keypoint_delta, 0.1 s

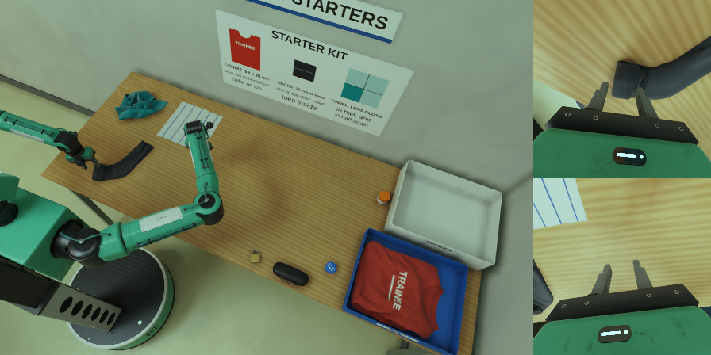R -266 1336 839, -1 100 1, 92 1 -39, 40. L -803 1417 828, 9 100 0, 99 -9 13, 51. Base. Camera 2303, 2 88 48, 100 -3 0

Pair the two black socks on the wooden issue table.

R500500500 L500504499 B500500500
